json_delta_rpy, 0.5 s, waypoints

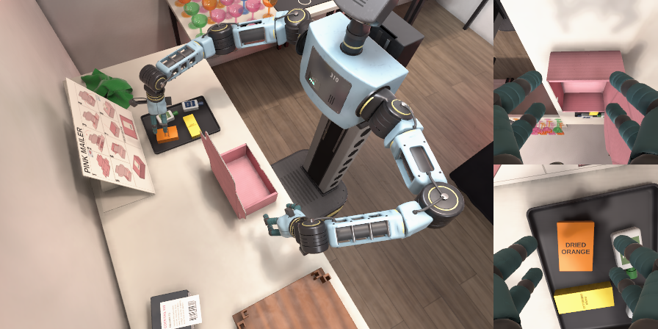R 634 -299 930, 15 -4 -99, -26 -97 0, 72, tips 18 -44 131, 19 44 131, -19 44 131, -19 -44 131. L 451 270 970, -4 -57 -82, 100 -8 0, 63, tips 19 40 131, 19 -40 131, -19 -40 131, -19 41 132. Base. Camera 723 494 1886, -26 -42 -87, -86 50 2

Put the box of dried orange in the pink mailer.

{"right": {"position": {"x": -13.9, "y": 4.7, "z": -84.3}, "rotation": {"roll": -0.4, "pitch": -0.3, "yaw": -0.1}, "grip": 0.65, "thumb": {"thumb_x": 0.0, "thumb_y": -0.2, "thumb_z": 0.0}, "index": {"index_x": 0.0, "index_y": 1.0, "index_z": -0.2}, "middle": {"middle_x": 0.0, "middle_y": 0.1, "middle_z": -0.2}, "ring": {"ring_x": 0.0, "ring_y": -0.4, "ring_z": 0.0}}, "left": {"position": {"x": -0.6, "y": 0.0, "z": 0.2}, "rotation": {"roll": 0.0, "pitch": -0.1, "yaw": 0.0}, "thumb": {"thumb_x": 0.0, "thumb_y": 0.8, "thumb_z": -0.1}, "index": {"index_x": 0.0, "index_y": -0.3, "index_z": 0.0}, "middle": {"middle_x": 0.0, "middle_y": -0.4, "middle_z": -0.2}, "ring": {"ring_x": 0.0, "ring_y": -0.2, "ring_z": 0.0}}}
